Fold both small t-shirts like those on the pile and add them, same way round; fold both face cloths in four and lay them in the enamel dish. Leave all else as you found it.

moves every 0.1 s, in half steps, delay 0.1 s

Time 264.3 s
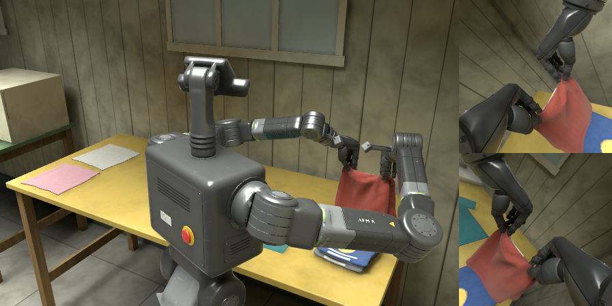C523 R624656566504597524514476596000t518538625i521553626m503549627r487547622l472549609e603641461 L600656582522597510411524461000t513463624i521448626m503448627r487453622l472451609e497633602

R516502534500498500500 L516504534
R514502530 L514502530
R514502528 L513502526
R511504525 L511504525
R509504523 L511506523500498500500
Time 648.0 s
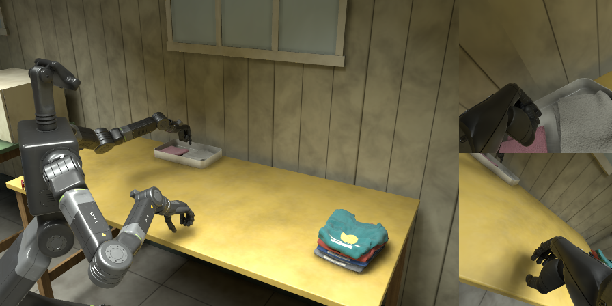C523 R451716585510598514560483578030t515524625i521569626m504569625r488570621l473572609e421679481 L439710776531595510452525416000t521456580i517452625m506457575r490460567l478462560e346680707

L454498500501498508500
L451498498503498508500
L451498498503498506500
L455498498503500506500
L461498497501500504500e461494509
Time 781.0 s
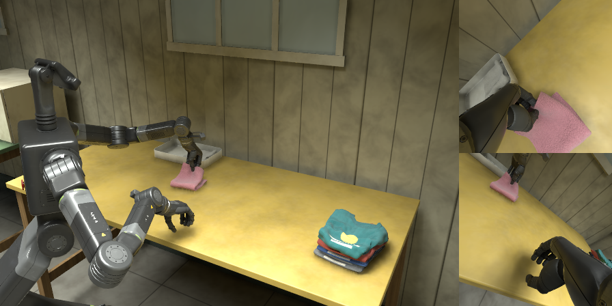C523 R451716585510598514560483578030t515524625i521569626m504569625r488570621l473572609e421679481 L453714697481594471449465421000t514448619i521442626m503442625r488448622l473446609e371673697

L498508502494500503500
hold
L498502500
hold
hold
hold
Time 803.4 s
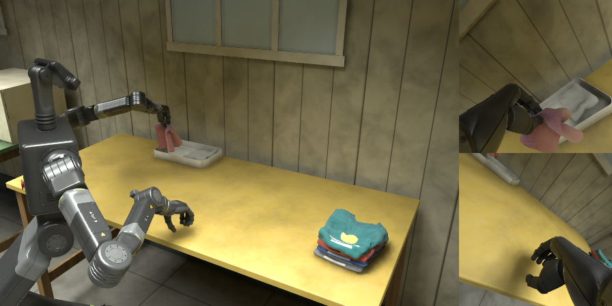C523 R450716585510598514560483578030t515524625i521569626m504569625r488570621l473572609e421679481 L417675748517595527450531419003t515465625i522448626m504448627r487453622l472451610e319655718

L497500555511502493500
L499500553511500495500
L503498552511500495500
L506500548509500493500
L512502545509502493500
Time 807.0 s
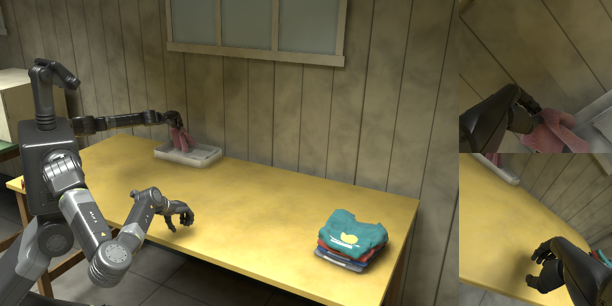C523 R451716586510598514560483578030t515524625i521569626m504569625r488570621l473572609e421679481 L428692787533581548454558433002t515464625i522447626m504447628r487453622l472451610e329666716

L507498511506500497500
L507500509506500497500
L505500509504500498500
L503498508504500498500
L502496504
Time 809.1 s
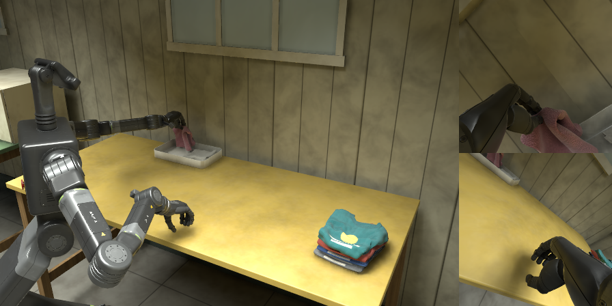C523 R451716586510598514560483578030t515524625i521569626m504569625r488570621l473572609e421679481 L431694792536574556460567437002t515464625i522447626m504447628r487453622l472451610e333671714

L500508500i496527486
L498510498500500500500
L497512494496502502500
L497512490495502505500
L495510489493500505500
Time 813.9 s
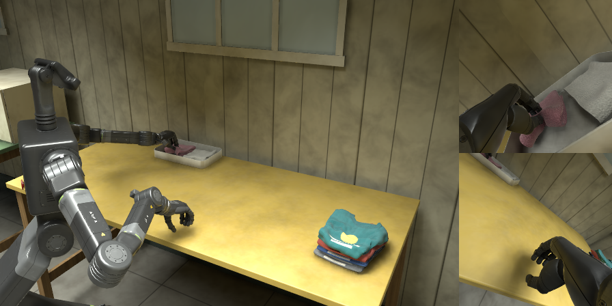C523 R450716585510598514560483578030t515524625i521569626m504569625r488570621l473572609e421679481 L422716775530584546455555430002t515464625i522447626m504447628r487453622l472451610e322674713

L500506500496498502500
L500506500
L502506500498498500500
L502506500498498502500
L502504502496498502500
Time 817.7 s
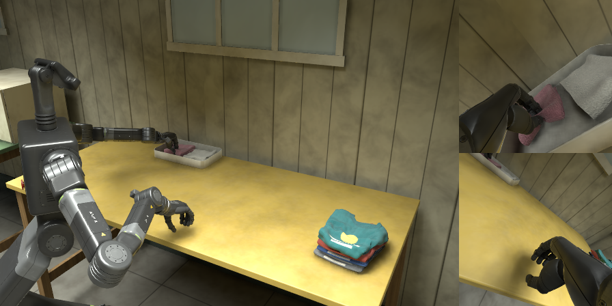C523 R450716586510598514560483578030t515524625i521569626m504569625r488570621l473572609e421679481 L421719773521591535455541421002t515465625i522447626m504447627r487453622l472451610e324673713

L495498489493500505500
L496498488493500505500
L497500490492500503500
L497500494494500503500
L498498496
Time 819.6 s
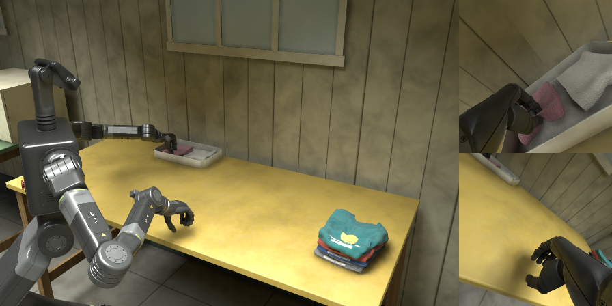C523 R450716585510598514560483578030t515524625i521569626m504569625r488570621l473572609e421679481 L420719770517594529453533418002t515465625i522447626m504447627r487453622l472451610e324671714

L498496496496500502500t502491496i499495500m500494498r500489500l499487500
Lt501507500i501490499m501485500r499483500l500482500
L497494494496500502500t503509500i503487499m501487498r501487500l501486500
L497494494494500503500t501511500i502489498m501490498r501491500
L498492496494500503500t500506500i501494500m500498499l501497499
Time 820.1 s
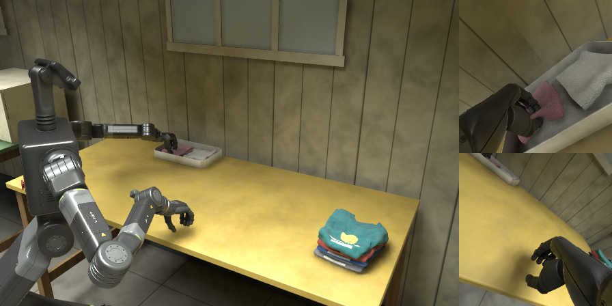C523 R450716586510598514560483578030t515524625i521569626m504569625r488570621l473572609e421679481 L419719769515595526453530417021t515471624i521436625m504434625r487436622l472433610e324670714

L498492496496500502500t500501500i500499500r500498500
L499486496496500502500i500502501l500499500
L499480496496500502500
L500474498t500499500
L498470496498500502500
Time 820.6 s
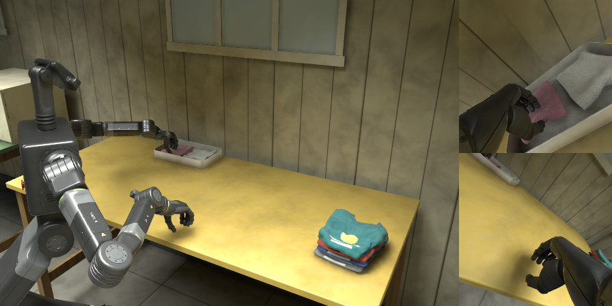C523 R450716586510598514560483578030t515524625i521569626m504569625r488570621l473572609e421679481 L419716768513597522452526416025t515473624i521433626m504433625r488433622l472431609e324668715

L497464494498500502500
L497458492498500500500
L495456491498502500500
L494456487
L494460483498502502500
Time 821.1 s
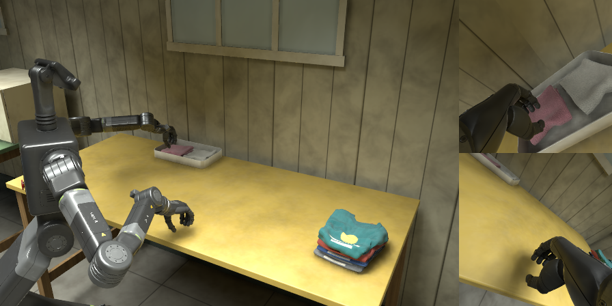C523 R451716586510598514560483578030t515524625i521569626m504569625r488570621l473572609e421679481 L418707767512597521451524416025t515473624i521434626m504433625r488433622l472431609e322665716

L493464479498502502500
L491470475498504500500
L488474473498504500500
L486476470
L485478464498502502500
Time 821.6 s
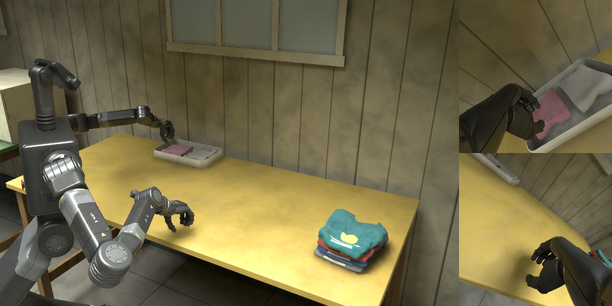C523 R450716586510598514560483578030t515524625i521569626m504569625r488570621l473572609e421679481 L415699761512597519449523417025t515473624i521434626m504433625r488433622l472431609e318662717

L485482462498504502500
L485486462
L485488464
L487492465498502500500e482484500
L488494469
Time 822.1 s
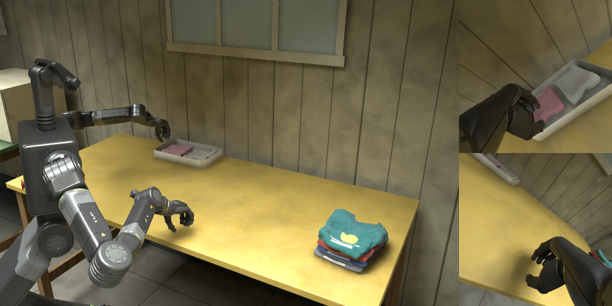C523 R450716585510598514560483578030t515524625i521569626m504569625r488570621l473572609e421679481 L412695751512598518447522418025t515473624i521434626m504433625r488433622l472431609e313659717

L490496473500504500500
L494498483
hold
L500498498
hold
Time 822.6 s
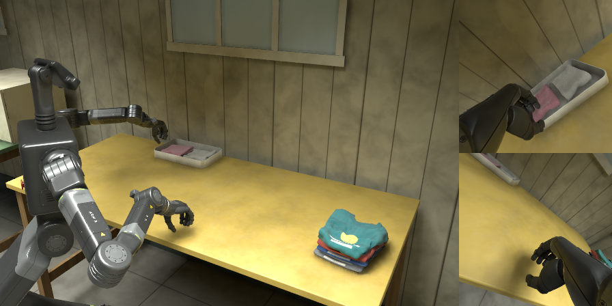C523 R450716586510598514560483578030t515524625i521569626m504569625r488570621l473572609e421679481 L410695747512598518446521419025t515473624i521434626m504433625r488433622l472431609e311657717

hold
L496498486t500506500i500494499m500494500r500494500l500494500
L492498473498502500500t500512500i500488499m500489500r500489500l500488500
L491496463498506500500t500512500i500488500m500489500r500488500
L488496457500506500500l500493500
L486496451500506502500
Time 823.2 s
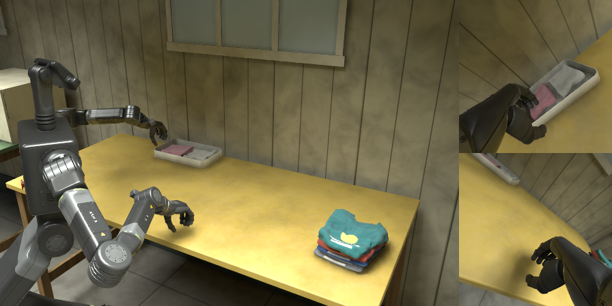C523 R450716585510598514560483578030t515524625i521569626m504569625r488570621l473572609e421679481 L408695740513598517443521420049t515485624i521421625m504422625r488421622l472419610e308656717

L485498445498508502500
L485496443498508502500
L484496440498510500500
L484498438498510500500
L484498438498508502500
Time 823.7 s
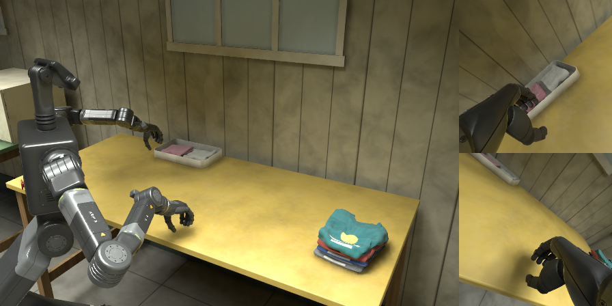C523 R450716585510598514560483578030t515524625i521569626m504569625r488570621l473572609e421679481 L404694726513598515437520425050t515486624i521421625m504421625r488420622l472418610e304654716

L484498440498508502500
L485496445498508502500
L485498449498508502500
L488498453498506500500
L489498461498506500500
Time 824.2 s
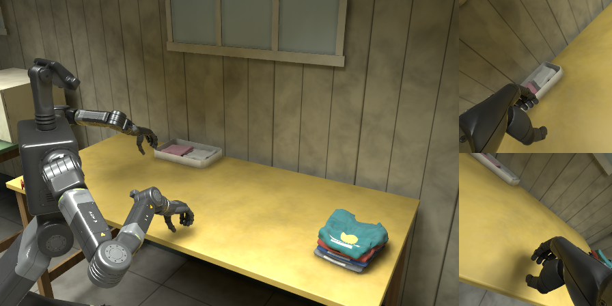C523 R450716585510598514560483578030t515524625i521569626m504569625r488570621l473572609e421679481 L400694712513598513432518429050t515486624i521421625m504421625r488420622l472418610e302653716

L492498467
L495498480
hold
hold
hold
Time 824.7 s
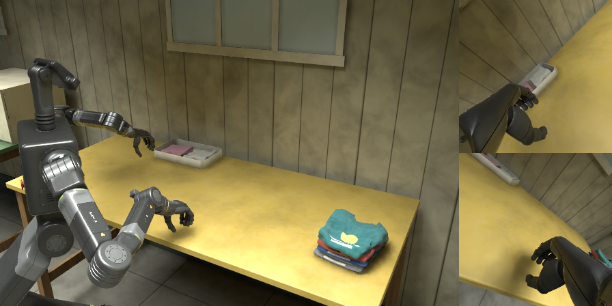C523 R450716585510598514560483578030t515524625i521569626m504569625r488570621l473572609e421679481 L399694707513598512431518430050t515486624i521421625m504421625r488420622l472418610e302653716

hold
hold
L502498500
hold
hold
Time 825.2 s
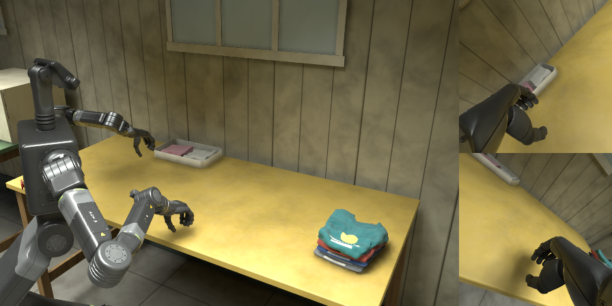C523 R450716585510598514560483578030t515524625i521569626m504569625r488570621l473572609e421679481 L399694707513598512431518430050t515486624i521421625m504421625r488420622l472418610e302653716

hold
hold
hold
hold
hold
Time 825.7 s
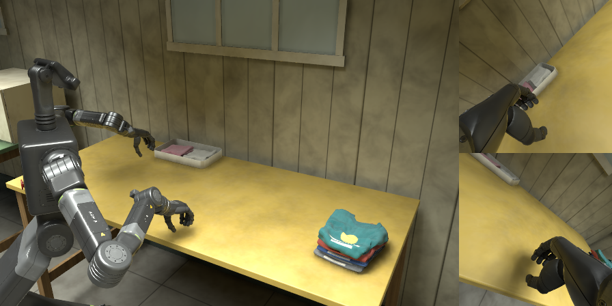C523 R450716585510598514560483578030t515524625i521569626m504569625r488570621l473572609e421679481 L399694707513598512431518430050t515486624i521421625m504421625r488420622l472418610e302653716

done
